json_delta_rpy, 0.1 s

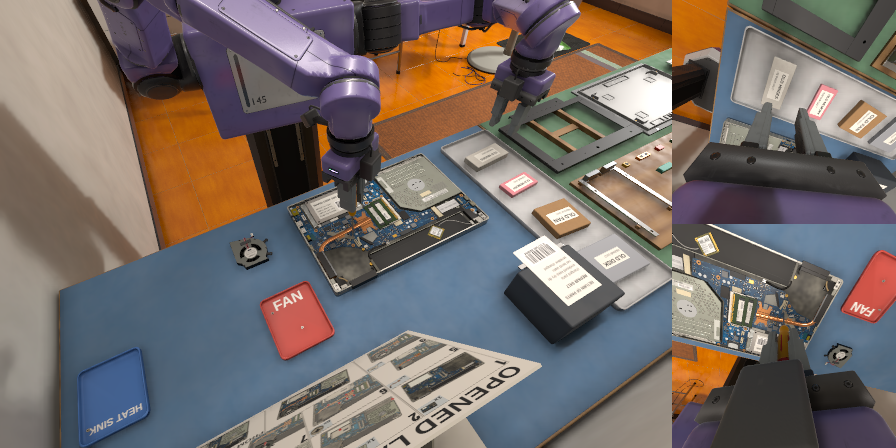R 450 42 931, 0 1 -100, 62 -78 0, 16. L 350 429 922, 0 0 -100, 93 37 0, 34. Base. Camera 846 -97 1390, -60 16 -78, 31 95 -4

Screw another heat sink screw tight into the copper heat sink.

{"right": {"rotation": {"roll": 0.0, "pitch": 0.0, "yaw": -12.5}, "grip": 0.00}}
